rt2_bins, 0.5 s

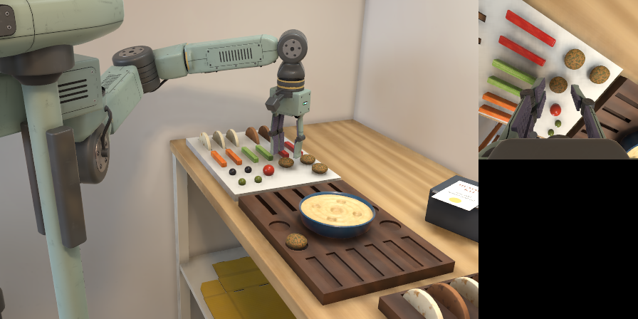R 748 -120 67, 0 0 -100, -3 -100 0, 46. Base. Camera -270 -729 517, 74 55 -38, 60 -80 2

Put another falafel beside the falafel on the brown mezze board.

0 127 128 114 128 128 128 157 128 128 128
